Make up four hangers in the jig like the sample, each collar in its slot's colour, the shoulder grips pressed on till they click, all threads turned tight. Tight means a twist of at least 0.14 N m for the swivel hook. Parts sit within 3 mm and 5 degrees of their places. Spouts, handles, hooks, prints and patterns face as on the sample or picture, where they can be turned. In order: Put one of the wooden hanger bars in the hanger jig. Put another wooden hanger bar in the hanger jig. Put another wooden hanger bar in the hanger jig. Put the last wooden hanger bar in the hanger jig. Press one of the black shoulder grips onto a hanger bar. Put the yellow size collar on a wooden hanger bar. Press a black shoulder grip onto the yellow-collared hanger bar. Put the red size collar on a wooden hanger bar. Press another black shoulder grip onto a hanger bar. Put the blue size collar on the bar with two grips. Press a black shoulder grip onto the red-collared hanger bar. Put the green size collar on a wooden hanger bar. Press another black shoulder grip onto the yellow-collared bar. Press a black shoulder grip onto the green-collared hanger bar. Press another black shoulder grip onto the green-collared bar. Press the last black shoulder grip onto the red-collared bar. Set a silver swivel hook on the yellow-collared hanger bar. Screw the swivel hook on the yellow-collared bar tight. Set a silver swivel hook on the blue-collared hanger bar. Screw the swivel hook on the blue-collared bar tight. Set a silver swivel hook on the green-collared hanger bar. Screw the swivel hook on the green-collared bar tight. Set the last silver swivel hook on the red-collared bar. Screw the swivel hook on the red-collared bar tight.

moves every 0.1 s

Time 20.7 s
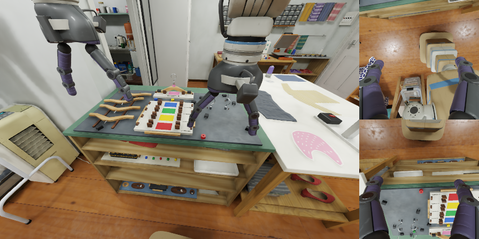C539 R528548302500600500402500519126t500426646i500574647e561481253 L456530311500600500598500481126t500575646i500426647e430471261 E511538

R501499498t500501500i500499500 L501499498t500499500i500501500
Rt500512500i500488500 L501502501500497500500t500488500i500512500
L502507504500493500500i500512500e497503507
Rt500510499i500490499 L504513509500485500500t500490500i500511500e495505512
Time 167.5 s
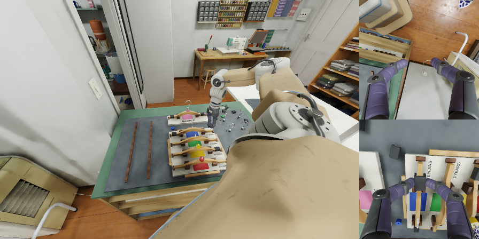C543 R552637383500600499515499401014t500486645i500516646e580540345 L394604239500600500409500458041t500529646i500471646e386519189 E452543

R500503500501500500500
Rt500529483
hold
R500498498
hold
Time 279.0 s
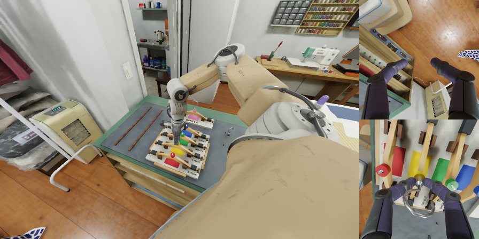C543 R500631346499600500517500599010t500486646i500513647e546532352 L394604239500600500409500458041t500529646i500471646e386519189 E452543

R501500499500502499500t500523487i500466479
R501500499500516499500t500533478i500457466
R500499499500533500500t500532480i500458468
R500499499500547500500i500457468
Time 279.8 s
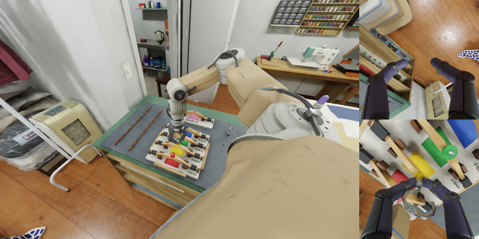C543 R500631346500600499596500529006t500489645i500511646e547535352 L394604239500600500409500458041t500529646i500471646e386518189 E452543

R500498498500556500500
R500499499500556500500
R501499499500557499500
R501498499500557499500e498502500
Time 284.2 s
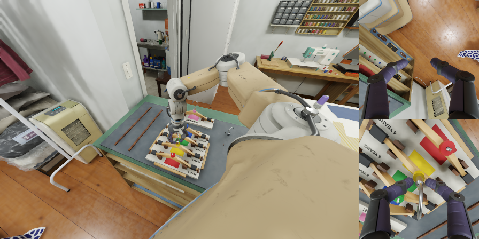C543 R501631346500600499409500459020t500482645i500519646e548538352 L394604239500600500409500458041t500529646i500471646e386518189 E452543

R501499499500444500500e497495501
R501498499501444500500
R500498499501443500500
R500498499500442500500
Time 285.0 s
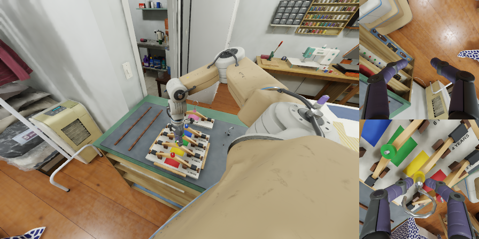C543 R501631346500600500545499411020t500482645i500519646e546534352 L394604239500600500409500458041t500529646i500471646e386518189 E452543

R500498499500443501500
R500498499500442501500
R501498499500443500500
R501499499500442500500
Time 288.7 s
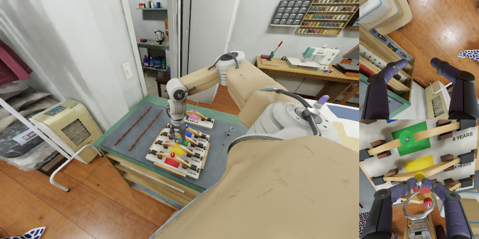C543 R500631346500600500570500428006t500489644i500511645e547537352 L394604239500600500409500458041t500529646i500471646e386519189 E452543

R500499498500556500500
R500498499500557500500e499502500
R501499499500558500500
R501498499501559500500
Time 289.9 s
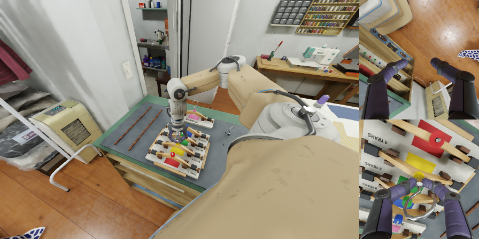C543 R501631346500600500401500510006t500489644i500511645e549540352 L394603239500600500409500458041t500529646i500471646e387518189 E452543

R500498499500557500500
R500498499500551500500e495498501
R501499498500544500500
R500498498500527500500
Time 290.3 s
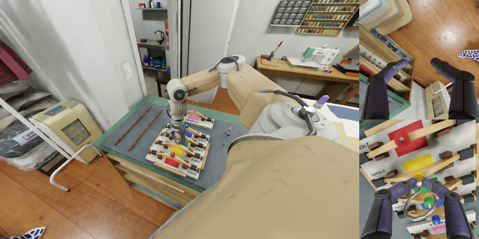C543 R501632346500600500433500574006t500489644i500511645e549540352 L394604239500600500409500458041t500529646i500471646e386519189 E452543

hold
hold
hold
Rt500516492i500476487
R501498499t500501500i500499500
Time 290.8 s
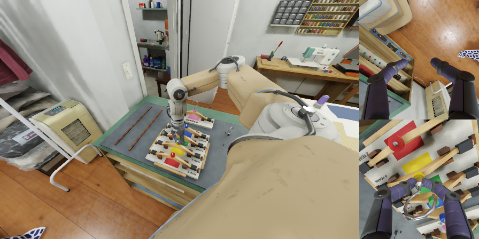C543 R500632346500600500440500580007t500488645i500511646e548540352 L394604239500600500409500458041t500529646i500471646e386519189 E452543

Rt500498500i500502500
Rt500496500i500503500
hold
R500498499
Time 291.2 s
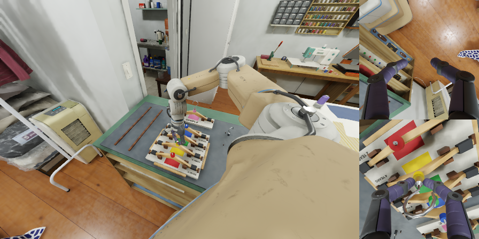C543 R501631346500600500440500580014t500484645i500515646e549540352 L394604239500600500409500458041t500529646i500471646e386519189 E452543

Ri500502500
Rt500499500i500503500
Rt500498501
Ri500502501
R501498498500491500500t500498501
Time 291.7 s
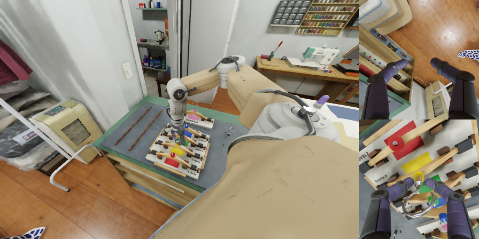C543 R500631346500600500439500579019t500482646i500518646e548540352 L394604239500600500409500458041t500529646i500471646e386519189 E452543

R501498498500475500500
R501498499500459500500
R500498499500450500500e495495501
R500498499500444500500
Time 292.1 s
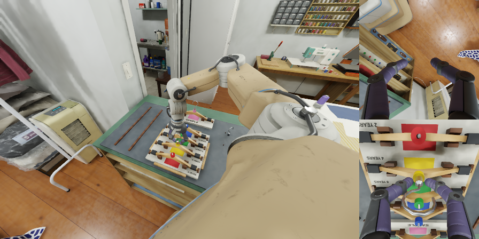C543 R500631346500600500405500531020t500481646i500518647e548539352 L394604239500600500409500458041t500529646i500471646e386519189 E452543

R500498499501443500500
R501499499500443500500
R501499498500443500500e496494500
R501499498500442500500
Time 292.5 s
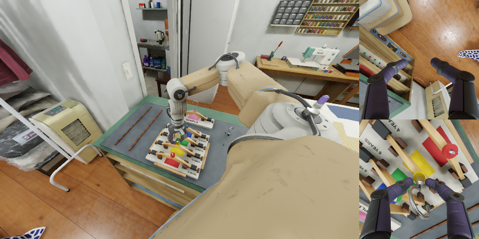C543 R500631346500600500413500451020t500481646i500518647e548537352 L394604239500600500409500458041t500529646i500471646e386518189 E452543

R500498499500443500500
R500498499500443500500
R500498499500442500500
R501498498500442500500e496494500
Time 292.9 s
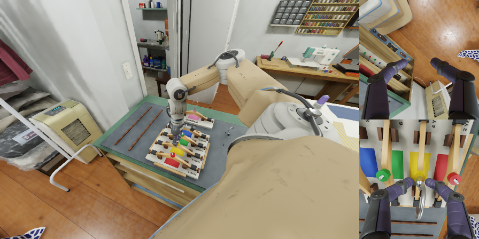C543 R500631346500600500477500403020t500481646i500518647e547535352 L394604239500600500409500458041t500529646i500471646e386518189 E452543

R501499499501443501500
R500499499501443501500
R500499499500442500500e496494500
R500498499500442500500
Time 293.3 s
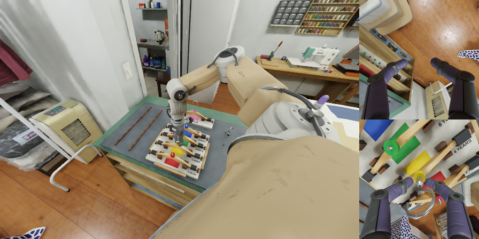C543 R500631346500600500554500416020t500481646i500518647e546533352 L394604239500600500409500458041t500529646i500471646e386519189 E452543

R501498499500442500500
R501498498501442500500e498501500
R501498499501442500500
R501499499500443500500
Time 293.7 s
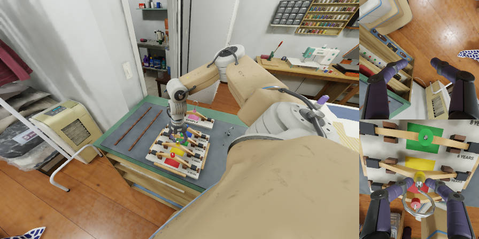C543 R501631346500600500598500482020t500481646i500518647e546533352 L394604239500600500409500458041t500529646i500471646e386519189 E452543

R500499499500443500500e498503500
R500498499500445500500
R501498498500451500500
R501499498500464500500
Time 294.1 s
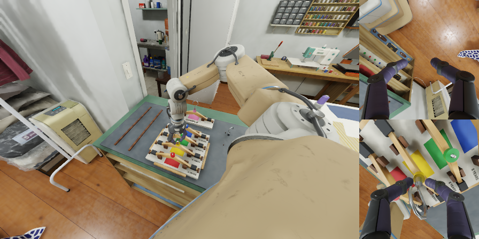C543 R501631346500600500585500553020t500481646i500518647e546533352 L394604239500600500409500458041t500529646i500471646e386518189 E452543

R501499499500483500500
hold
R500498499
hold
Rt500505500i500495500
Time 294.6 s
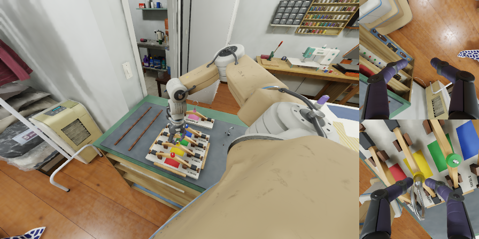C543 R501631346500600500580500560020t500482646i500518647e546532352 L394604239500600500409500458041t500529646i500471646e386518189 E452543

R501498498501498501500
Rt500505500i500494500
R501499499t500505500i500494500
R500500499t500501500i500499500
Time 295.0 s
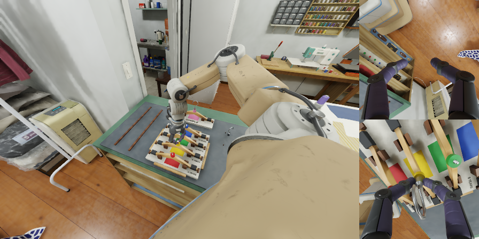C543 R501631346499600500579500562010t500487647i500513648e546532352 L394604239500600500409500458041t500529646i500471646e386518189 E452543

Rt500513494i500481491
R500500499500508500500t500524486i500464477
R501500499500523500500t500532479i500455465
R501499499500538500500i500456467
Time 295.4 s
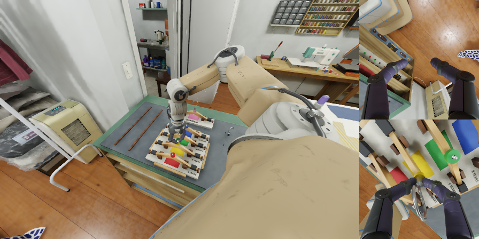C543 R501631346500600500590500544006t500489645i500511646e546533352 L394604239500600500409500458041t500529646i500471646e386518189 E452543

R501498499500547500500
R500498499500552500500t500530481
R500499499500554500500i500456467
R500499499500553500500e499501501
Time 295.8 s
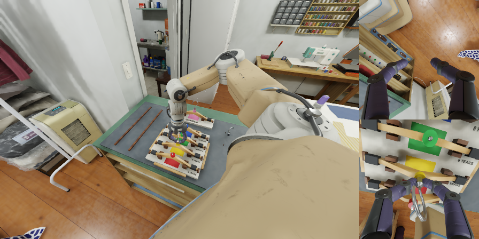C543 R500632346500600500596500472006t500489645i500511646e547536352 L394604239500600500409500458041t500529646i500471646e386518189 E452543

R501498499500553500500
R501498498500553500500
R501499498500553501500
R500499499500554501500
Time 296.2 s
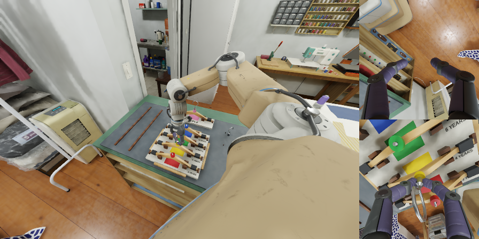C543 R501632346500600500551500414006t500489645i500511646e548537352 L394604239500600500409500458041t500529646i500471646e386519189 E452543

R501498499500553500500
R501498499500553500500e499502501
R501499499500553500500
R501499499500554500500
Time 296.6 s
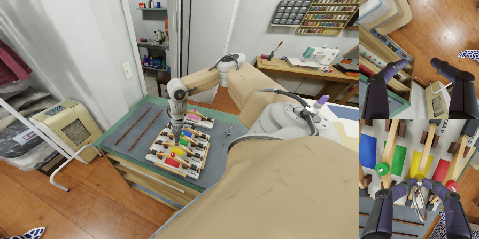C543 R501631346500600500478500402006t500489645i500512646e548538352 L394603239500600500409500458041t500529646i500471646e387518189 E452543

R501498499500553500500
R501498499500554500500
R501498499500553500500e499502500
R500498499500553500500
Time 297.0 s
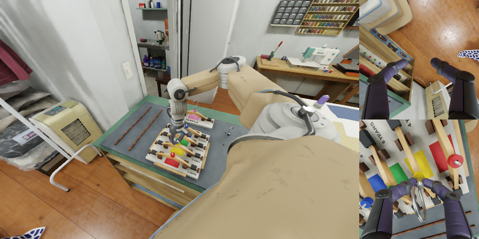C543 R501631346500600500417500444006t500489645i500512646e549540352 L394603239500600500409500458041t500529646i500471646e386519189 E452543

R500498499500552500500e495495501
R500499498500553500500
R500498498500553500500
R501499498500553500500
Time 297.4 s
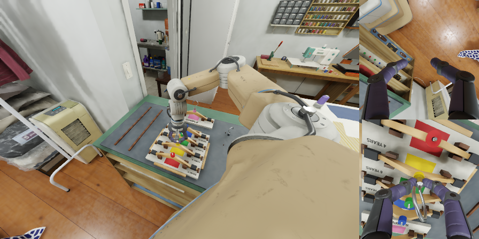C543 R501631346500600500401500516006t500489645i500511646e549540352 L394604239500600500409500458041t500529646i500471646e386518189 E452543

R501499499500553500500e499502500
R501498499500551500500
R501498498500546500500
R500499498500533500500
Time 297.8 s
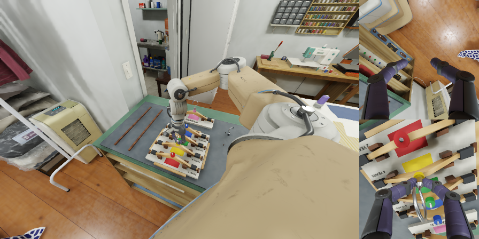C543 R501631346500600500434500575006t500489645i500511646e549541352 L394603239500600500409500458041t500529646i500471646e386518189 E452543

R500499499500516500500
R500498499
hold
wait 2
Rt500516492i500474487
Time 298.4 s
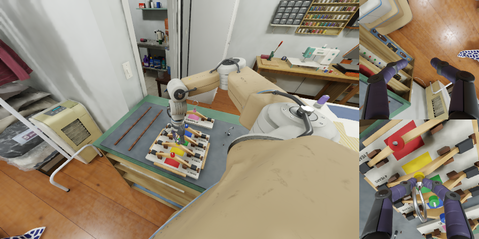C543 R501631346499600500440500580006t500489645i500512646e549541352 L394603239500600500409500458041t500529646i500471646e386518189 E452543

Rt500499500i500499500
R501497499t500498500i500502500
Rt500497500i500504500
Rt500497500i500504500
hold
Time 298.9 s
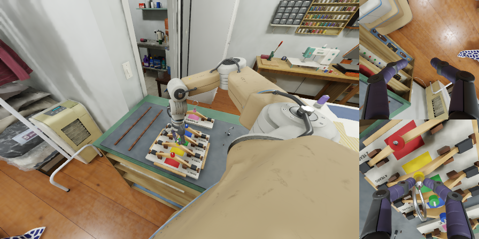C543 R501631346500600500440500580014t500485645i500515646e549541352 L394603239500600500409500458041t500529646i500471646e386518189 E452543

Rt500498500i500502500
Rt500498500
Ri500501500
Rt500498500i500501500
R500498498500491500500
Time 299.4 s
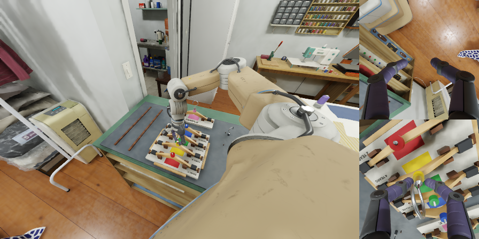C543 R501631346500600500439500579020t500482645i500518647e549541352 L394603239500600500409500458041t500529646i500471646e386518189 E452543

R500498498500475500500t500499501e496493500
R500498499500459500500e494488500
R500498499501449500500
R501499499501445500500
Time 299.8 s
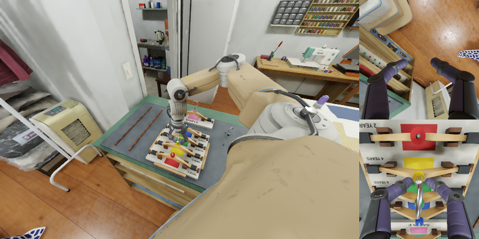C543 R501631346499600500405499531021t500481646i500518647e548538352 L394604239500600500409500458041t500529646i500471646e386519189 E452543

R501499499500442500500e496494500
R501498499500443499500
R500498499501442500500
R501499498500443500500
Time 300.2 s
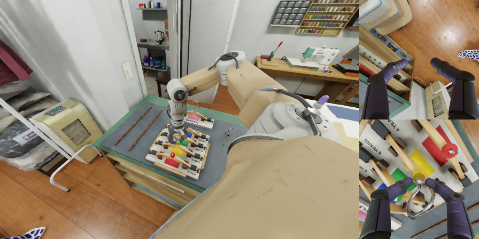C543 R501632346500600500413500451021t500481646i500518647e548537352 L394604239500600500409500458041t500529646i500471646e386519189 E452543

R501499498500442500500
R500498499500443500500
R500498499501443500500
R500498499501444500500
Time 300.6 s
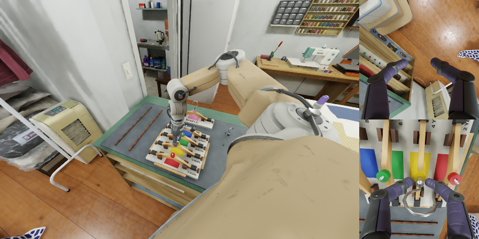C543 R501632346500600500474500403021t500481646i500518647e547536352 L394604239500600500409500458041t500529646i500471646e386519189 E452543

R501499498500442500500
R501499498500441500500e494493499
R501498499501442500500
R500498499501443500500
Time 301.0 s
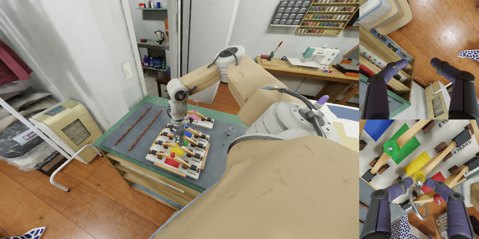C543 R501631346500600500554501416021t500481646i500518647e546533352 L394604239500600500409500458041t500529646i500471646e386519189 E452543

R500498499500443500500
R501499499500442500500
R501498499500443500500
R500498499501443500500e498503500
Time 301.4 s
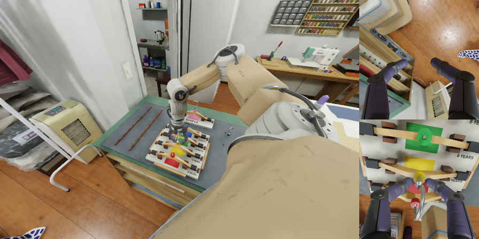C543 R501631346500600500598500482021t500481646i500518647e546532352 L394604239500600500409500458041t500529646i500471646e386519189 E452543

R500498499501443500500
R501499498500445500500
R501499498500451500500
R501499499500464500500
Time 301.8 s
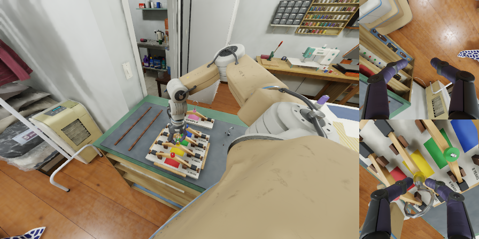C543 R501631346500600500585500553021t500481646i500518647e546532352 L394604239500600500409500458041t500529646i500471646e386519189 E452543

R500498499500483500500
R500498499
hold
hold
R501499499501498500500t500506500i500495500
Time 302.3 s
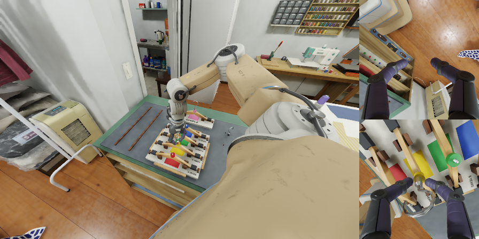C543 R501631346500600500580500560021t500481646i500518647e546532352 L394604239500600500409500458041t500529646i500471646e386519189 E452543

R502499499501497500500
R501500498t500506500i500495500
Rt500506500i500495500
Rt500502499i500499499
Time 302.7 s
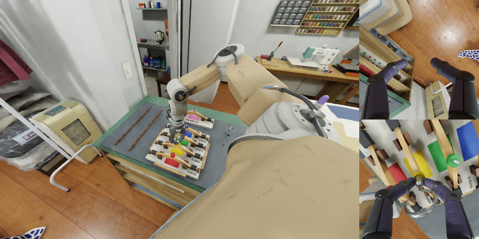C543 R501631346500600501578500562010t500487647i500514647e546532352 L394604239500600500409500458041t500529646i500471646e386519189 E452543

R501500499500502500500t500513493i500481491
R501500499500517500500t500525486i500464478
R501499499500534500500t500532479i500455467
R501499499500547500500
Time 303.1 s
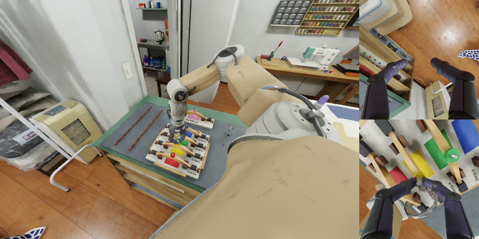C543 R501632346500600500591500542006t500489645i500512646e546533352 L394604239500600500409500458041t500529646i500471646e387519189 E452543

R501499499500554500500
R501499499500558500500
R501498499500558500500e499503500
R501498499500557500500
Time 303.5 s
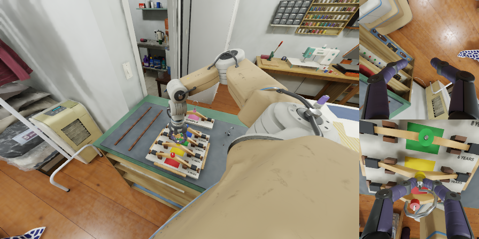C543 R501632346500600500594500465006t500490645i500512646e547535352 L394604239500600500409500458041t500529646i500471646e387518189 E452543

R501499499500556500500
R501499499500558500500
R501499499500559500500e499503500
R502499499501559500500
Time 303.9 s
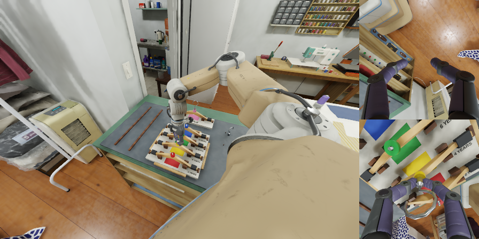C543 R501632346500600500539500408006t500490645i500512646e548537352 L394604239500600500409500458041t500529646i500471646e387518189 E452543

R501499498501558500500
R501499498500557500500
R502499499500557501500
R502499499500558500500e500502500
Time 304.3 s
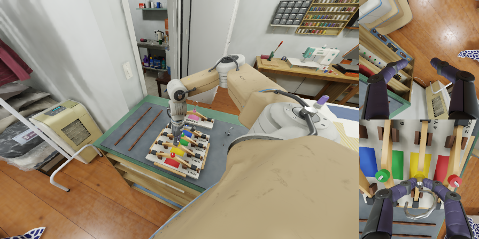C543 R501632346500600500459500409006t500490645i500512646e549539352 L394604239500600500409500458041t500529646i500471646e387519189 E452543

R501499499500558500500
R501498499500558500500
R501498499501557500500e498502500
R501498498500558500500e496497501
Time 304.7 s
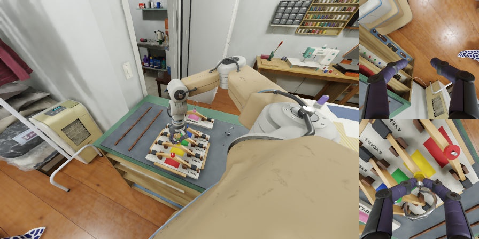C543 R501632346500600500405500469006t500490645i500512646e549540352 L394604239500600500409500458041t500529646i500471646e386519189 E452543

R500499498500557500500
R501498498500558500500
R501498499500556500500e499502500
R501499499500552500500
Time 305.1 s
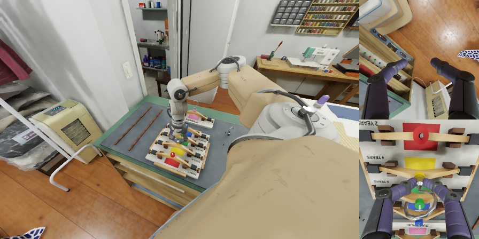C543 R501632346500600500412500548006t500490645i500512646e549540352 L394603239500600500409500458041t500529646i500471646e387518189 E452543

R500499499500544500500
R500498498500527500500
hold
hold
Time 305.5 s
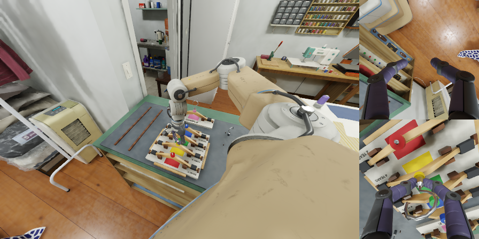C543 R501632346500600500439500579006t500490645i500512646e549541352 L394603239500600500409500458041t500529646i500471646e386518189 E452543

hold
Rt500516492i500475487
Rt500501500i500499500
Rt500498500i500502500
Rt500496500i500504500
hold
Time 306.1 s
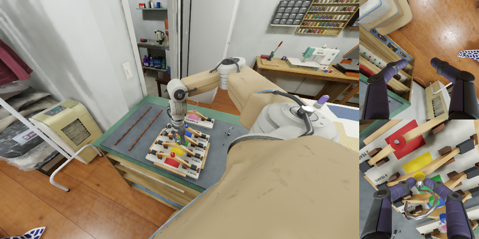C543 R501632346500600500439500579013t500486645i500515646e549541352 L394603239500600500409500458041t500529646i500471646e386518189 E452543

Ri500502500
Rt500498500
Rt500497500i500501500
R501498499i500502500
R501497499
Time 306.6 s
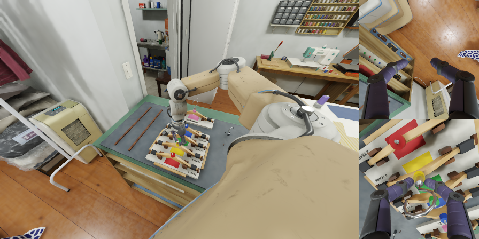C543 R501632346500600500438500579019t500482646i500518646e549541352 L394603239500600500409500458041t500529646i500471646e386518189 E452543

R500497499500492500500t500499500
R500498498500477500500
R500499498500463500500
R501499499501453500500e497496500
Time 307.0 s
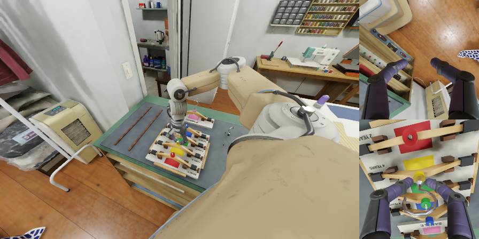C543 R501631346500600500414500551020t500481646i500518646e549541352 L394603239500600500409500458041t500529646i500471646e386518189 E452543

R501498499500450500500
R500498499500447500500
R500498499500448500500e496495500
R500499499500448500500
